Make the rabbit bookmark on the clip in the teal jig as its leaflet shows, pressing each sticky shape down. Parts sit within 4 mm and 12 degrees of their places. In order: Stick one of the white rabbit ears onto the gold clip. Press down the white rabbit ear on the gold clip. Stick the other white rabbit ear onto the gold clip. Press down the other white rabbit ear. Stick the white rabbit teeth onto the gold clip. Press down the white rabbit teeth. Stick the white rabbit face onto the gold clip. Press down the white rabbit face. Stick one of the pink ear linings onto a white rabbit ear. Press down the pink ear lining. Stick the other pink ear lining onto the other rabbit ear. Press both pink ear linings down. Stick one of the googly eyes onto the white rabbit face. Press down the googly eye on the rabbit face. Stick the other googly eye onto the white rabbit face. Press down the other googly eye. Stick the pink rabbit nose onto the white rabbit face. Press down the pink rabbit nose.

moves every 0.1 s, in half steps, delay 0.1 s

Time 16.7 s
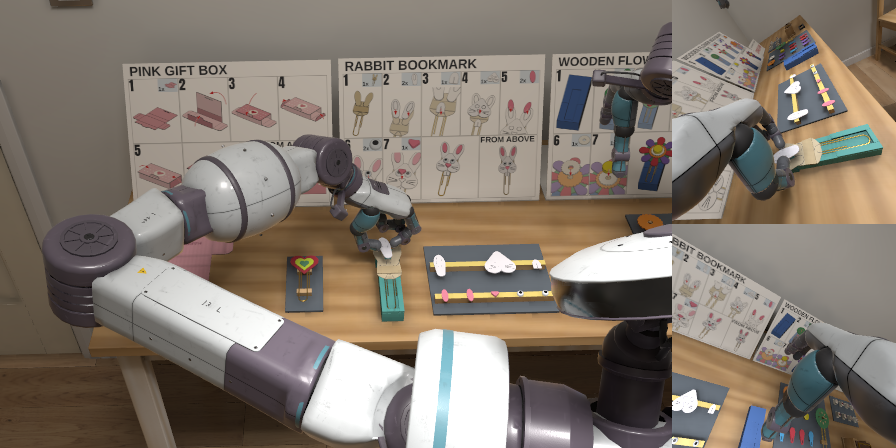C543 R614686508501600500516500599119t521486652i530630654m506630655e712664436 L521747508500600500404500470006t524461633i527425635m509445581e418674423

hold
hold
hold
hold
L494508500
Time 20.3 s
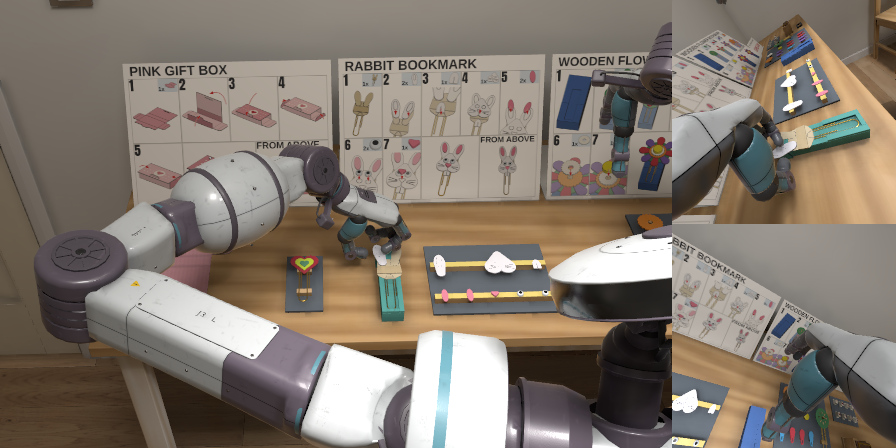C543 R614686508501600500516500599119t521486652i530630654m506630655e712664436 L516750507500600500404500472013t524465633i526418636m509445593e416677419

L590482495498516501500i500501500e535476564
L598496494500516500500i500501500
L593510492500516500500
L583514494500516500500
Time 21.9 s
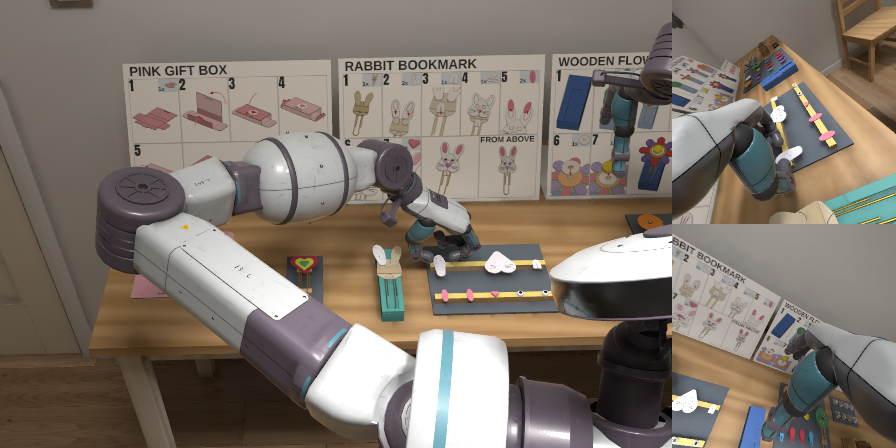C543 R614686508501600500516500599119t521486652i530630654m506630655e712664436 L547752503500600500400500493013t524465633i526418635m509445593e431670442

L499512498
L500506500
hold
Lt500499500i500501500
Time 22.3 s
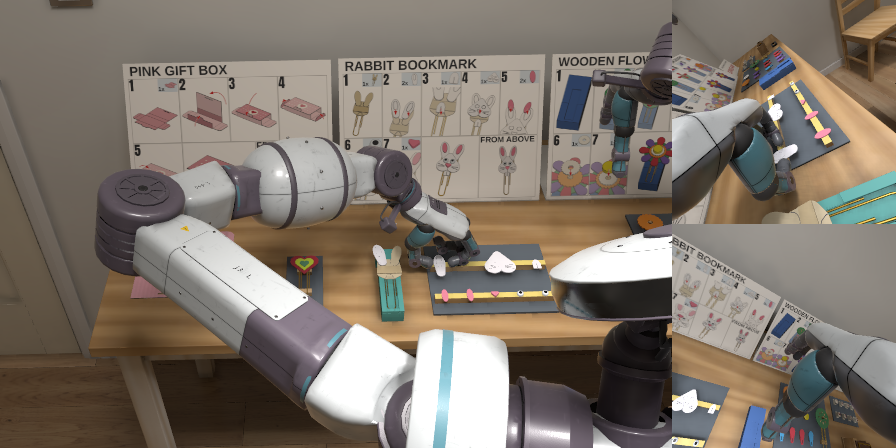C543 R614686508501600500516500599119t521486652i530630654m506630655e712664436 L547754502500600500400500493013t524465633i526418635m509445593e430670442

Lt500496500i501505501
hold
Li501505501
Lt500498500i500505500
Li500505500
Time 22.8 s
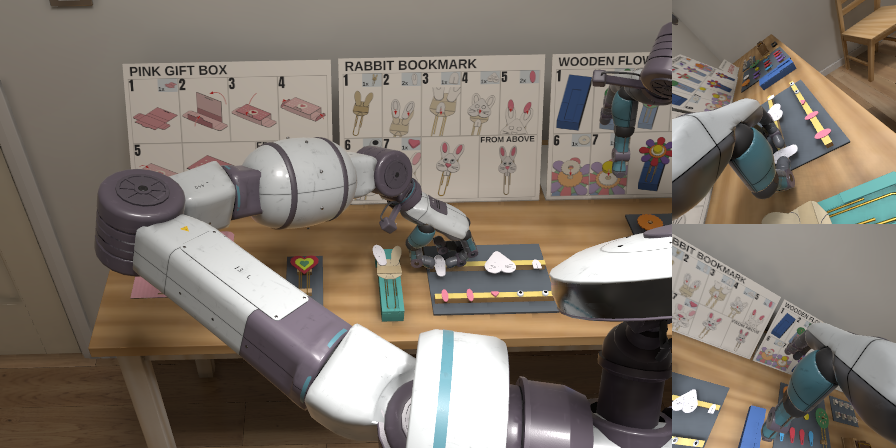C543 R614686508501600500516500599119t521486652i530630654m506630655e712664436 L547754502500600500400500493007t524462634i527424636m509445593e430670442

Lt500497500i500501500
Lt500500499i500502499
Lt500498498i500504498m500500496
hold
Lt501497499i501505499m500500496
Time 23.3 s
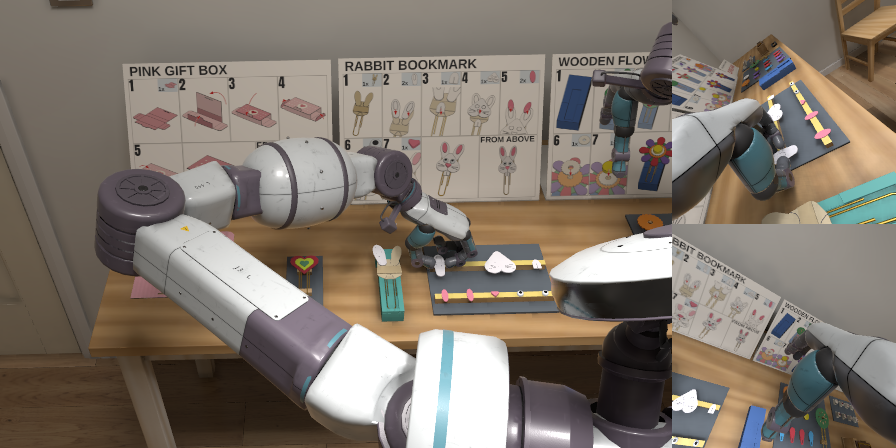C543 R614686508501600500516500599119t521486652i530630654m506630655e712664436 L547754502500600500400500493006t524462633i527425635m509445590e430670442

Li501504499m500500496
Lm500500496
Lt500496498m500500496
hold
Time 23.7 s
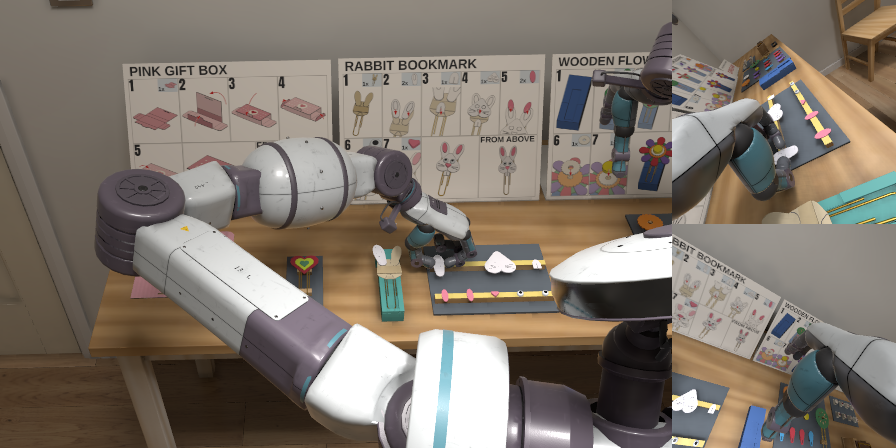C543 R614686508501600500516500599119t521486652i530630654m506630655e712664436 L547754502500600500400500493006t524462633i527426636m509445585e430670442

Lm500500496
L500502500
L500500500
L500496500
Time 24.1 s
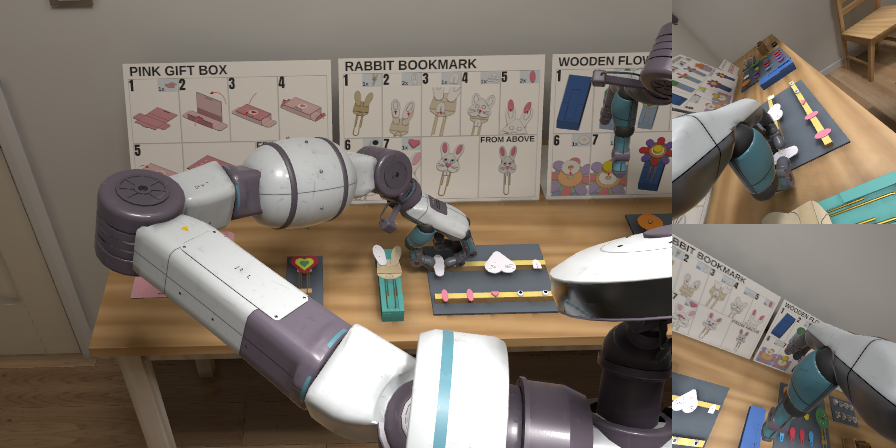C543 R614686508501600500516500599119t521486652i530630654m506630655e712664436 L547754502500600500400500493006t524462633i527426636m509445581e430670442

L500492500
L500488500
L498482501
L493468503500506500500
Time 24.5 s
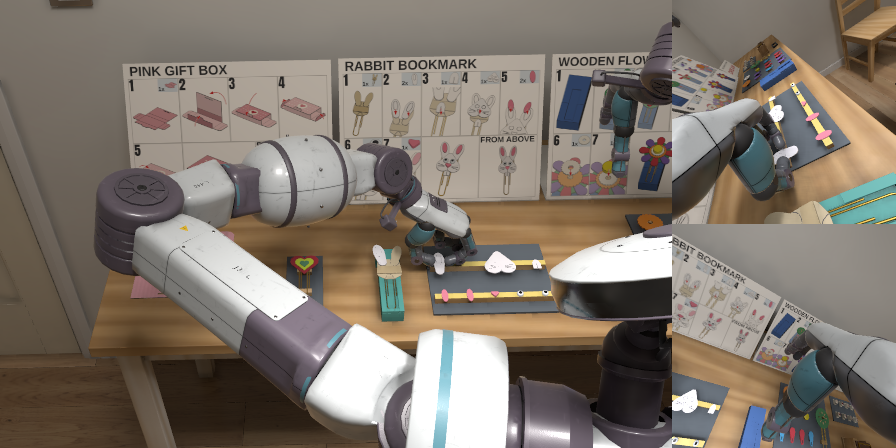C543 R614686508501600500516500599119t521486652i530630654m506630655e712664436 L547752502500600500400500493006t524462633i527425636m509445581e430670442

L481456505500514500500
L452464514500522500500
L425484523498526501500
L423504523498524501500e486524486
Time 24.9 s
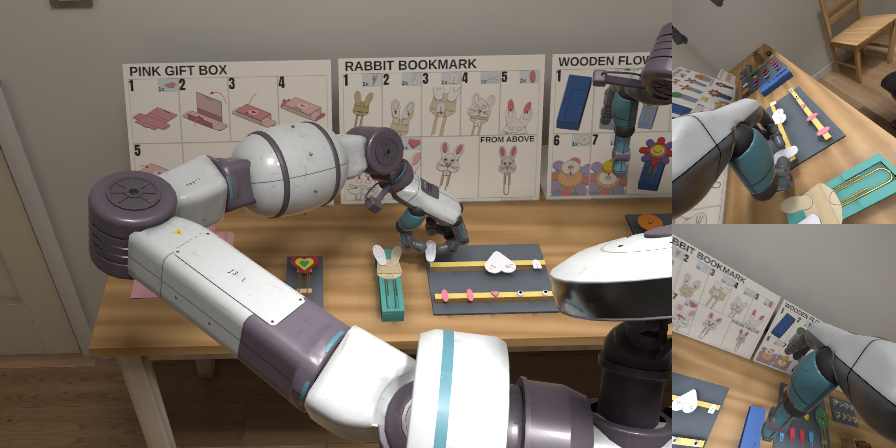C543 R615686508501600500516500599119t521486652i530630654m506630655e712664436 L540745504500600501400500504006t524462633i527425636m509445581e429669439

L440512517498518501500
L465512509499512503500
L484506504
L496502501
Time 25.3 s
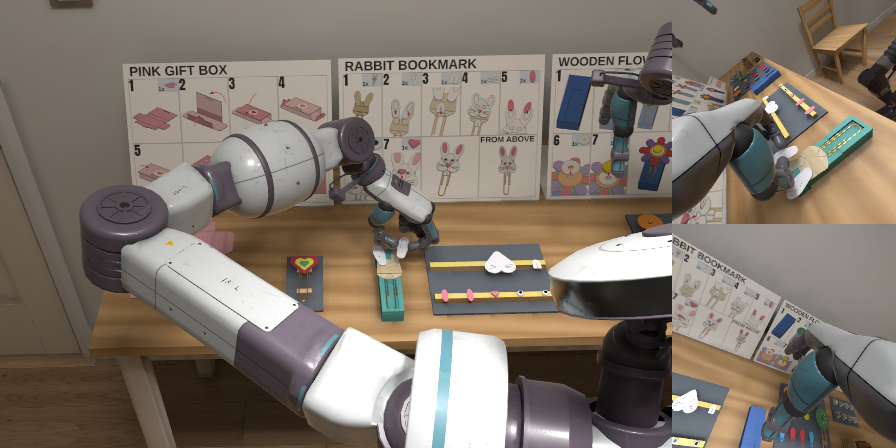C543 R614686508501600500516500599119t521486652i530630654m506630655e712664436 L529747507500600500401500515006t524462633i527425636m509445581e426673437

hold
hold
hold
hold
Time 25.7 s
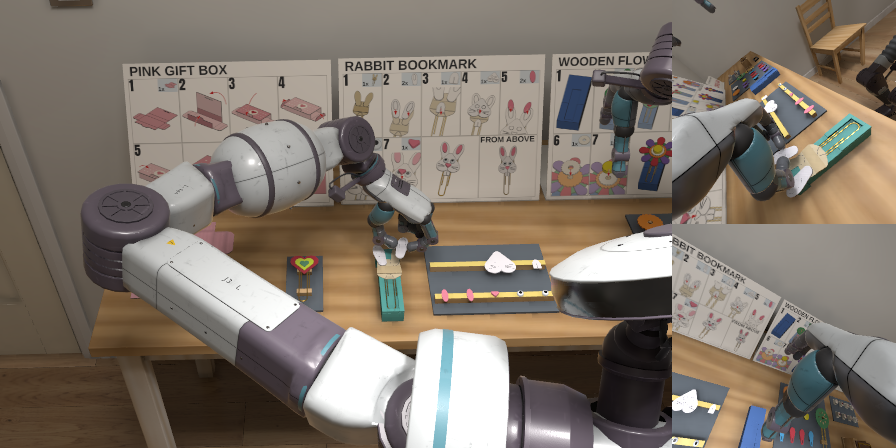C543 R614686508501600500516500599119t521486652i530630654m506630655e712664436 L529747507500600500401500516006t524462633i527425636m509445581e426673437

hold
L494508502
L488514502500498500500
L486520503
L490520502
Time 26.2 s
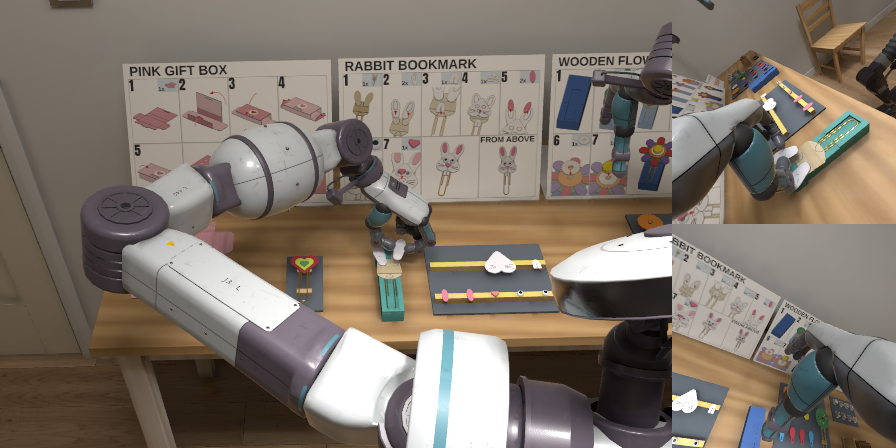C543 R614686508501600500516500599119t521486652i530630654m506630655e712664436 L528749507499600500401500515006t524462633i527425636m509445581e426673437

L496518500500498500500
L498512501t501497499i500503498
L500506500t500499500i500501500
Lt500501500i500499500
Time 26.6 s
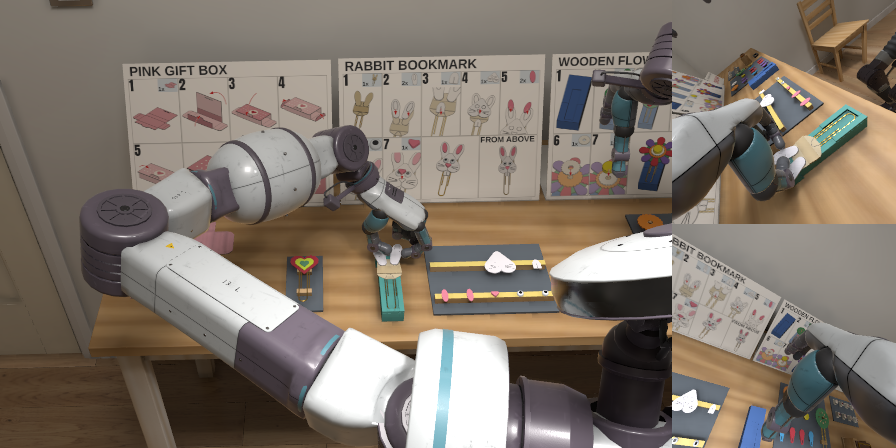C543 R614686508501600500516500599119t521486652i530630654m506630655e712664436 L527752507500600500401500514006t524462633i527425636m509445581e426674436

hold
Lt500502500i500498500
hold
Lt500503500i500497500
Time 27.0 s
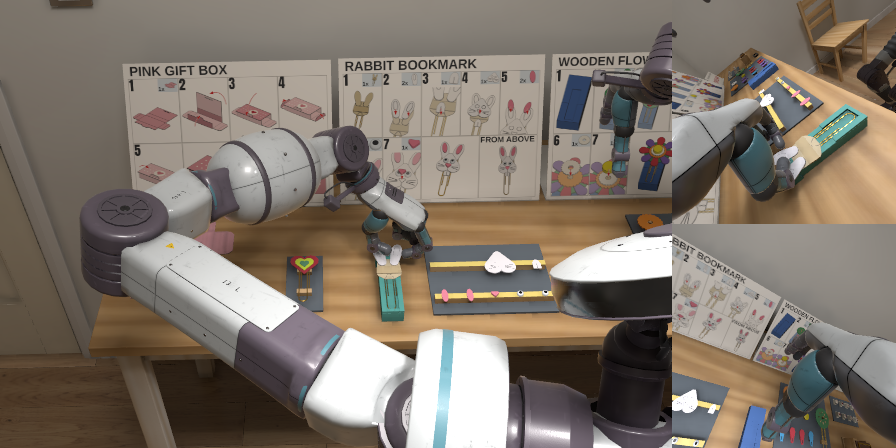C543 R614686508501600500516500599119t521486652i530630654m506630655e712664436 L527752507500600500401500514008t524463633i527424636m509445581e426674436

hold
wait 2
Lt500501500
L500496500
L498492501
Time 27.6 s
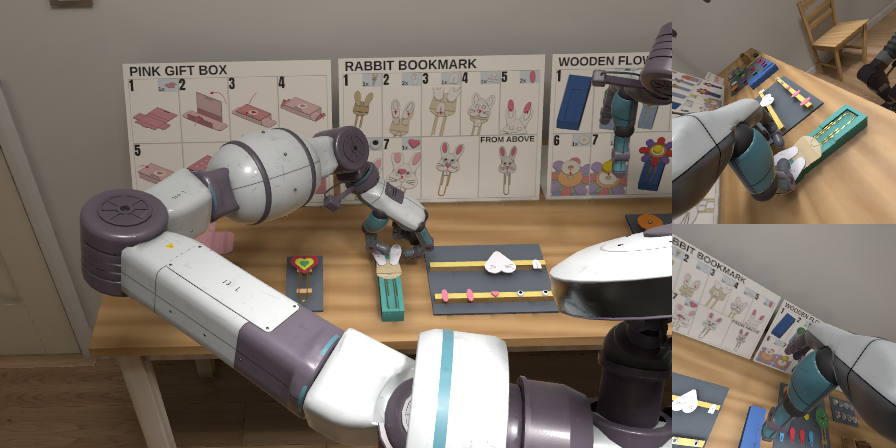C543 R614686508501600500516500599119t521486652i530630654m506630655e712664436 L527752507500600500401500514012t524465633i527421636m509445581e426674436

L486490503t500499500i499498500m500500503
L476494505t500498500m500500507
L476500505i499499499m500500508
L484506502m500500507
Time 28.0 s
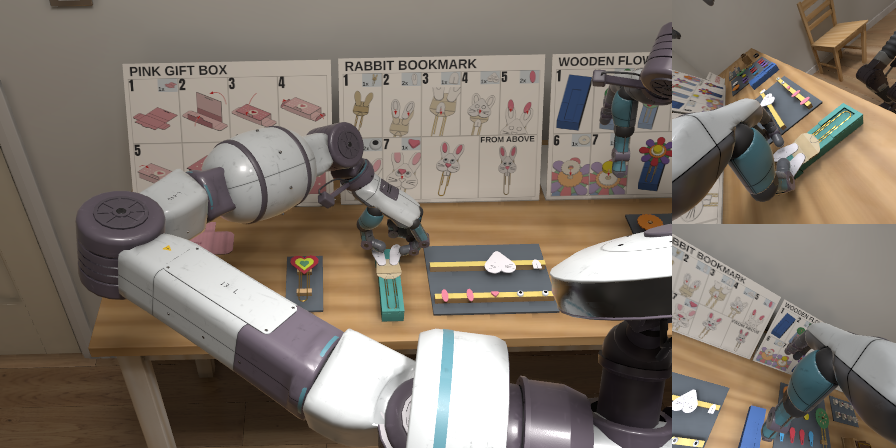C543 R614686508501600500516500599119t521486652i530630654m506630655e712664436 L524750508500600500401500514011t524465633i526420636m509445586e425674435

L492510501m500500505
L498512501t500499500
L500508500m500500502
Li500500501
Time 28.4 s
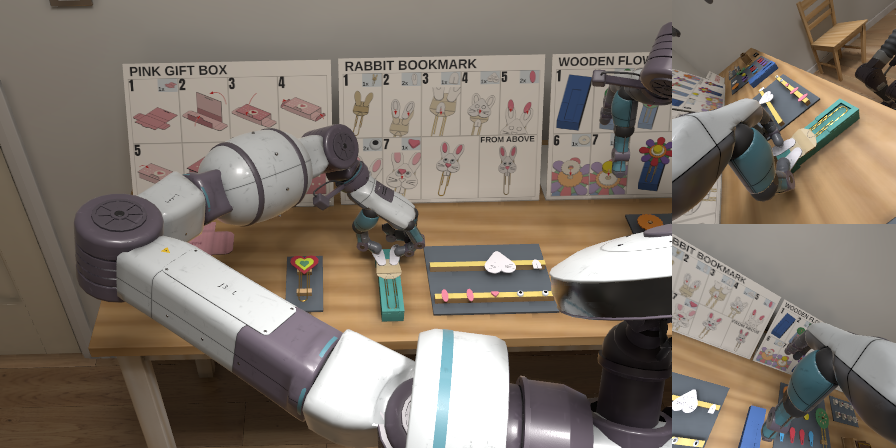C543 R614686508501600500516500599119t521486652i530630654m506630655e712664436 L522752508500600500401500514010t524464633i526421634m509446592e424675434

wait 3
L511492500500498500500
L527480498500496500500t500497499i500502500m500500499
L556472495500494500500t501493497i501507497m500500496
L581472494500494500500t502489496i502510496
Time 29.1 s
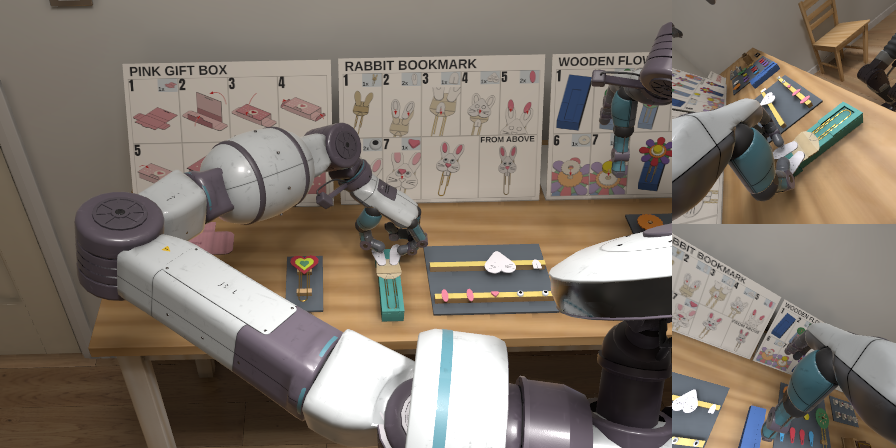C543 R614686508501600500516500599119t521486652i530630654m506630655e712664436 L525750508500600499401500512009t524463633i526421635m509446592e425674435

L600480493502492499500t500502501i500498501m500500502
L605488494502492499500i499494503m500500503e544482552
L607492495500492500500m500500503
L609494494500492500500
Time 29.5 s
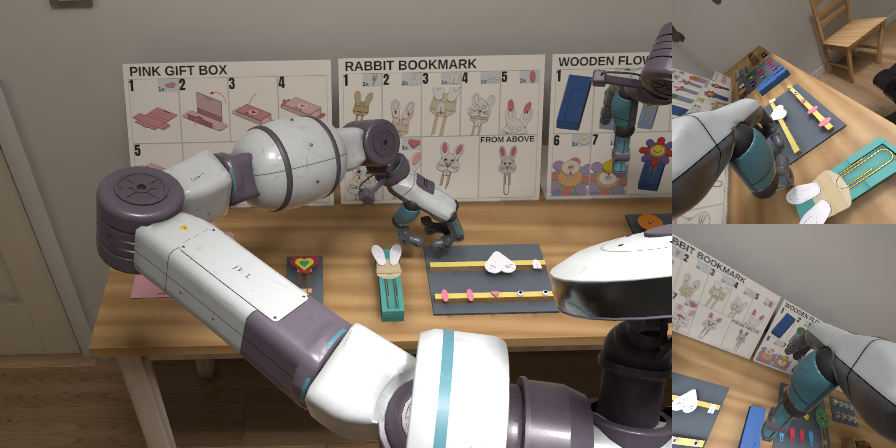C543 R615686508501600500516500599119t521486652i530630654m506630655e712664436 L543746507499600500400499507005t524460632i527423634m509446592e432669444

L609498494501492497500
L609502492501494497500
L609506492501494497500
L609508492502492499500
